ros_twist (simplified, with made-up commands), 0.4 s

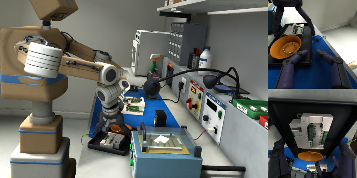R 370 -348 16, 14 38 -91, -94 34 0, 126, tips 0 -82 142, 0 79 143. L 335 -231 23, -29 -80 -53, -94 34 0, 21, tips 0 17 146, 0 -21 147. Camera 335 -1300 469, 10 96 -25, 99 -8 8

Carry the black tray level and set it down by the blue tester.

right_twist: {linear: {x: -0.004, y: -0.005, z: 0.000}, angular: {x: 0.01, y: 0.01, z: -0.06}}
right_gripper: {position: 0.126}
right_thumb: {thumb_x: 0.000, thumb_y: 0.000, thumb_z: 0.000}
right_index: {index_x: 0.000, index_y: 0.000, index_z: 0.000}
left_twist: {linear: {x: 0.033, y: 0.092, z: 0.151}, angular: {x: 0.00, y: 0.00, z: 0.00}}
left_gripper: {position: 0.019}
left_thumb: {thumb_x: 0.000, thumb_y: 0.000, thumb_z: 0.000}
left_index: {index_x: 0.000, index_y: 0.004, index_z: 0.000}
